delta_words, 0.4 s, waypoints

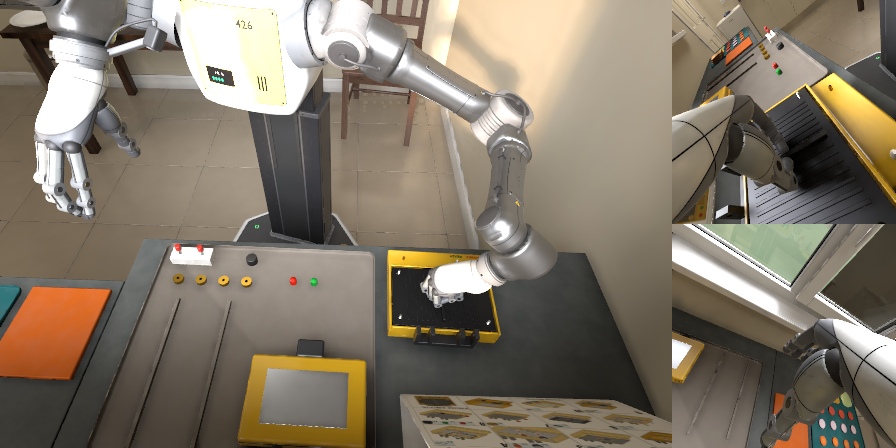R -319 394 412, 0 100 0, -30 0 -95, 104, tips 9 -10 133, 25 112 135, 7 113 135, -11 113 131. L 229 782 438, 1 100 3, 100 -1 -4, 0, tips 18 -38 122, 19 -61 124, 7 -48 67, -11 -47 60. Base. Camera 836, 0 77 64, 100 0 0

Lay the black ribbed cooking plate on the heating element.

R right 0 L right 0 open 9t499505500i499491500m500502511r500502508 B500500500
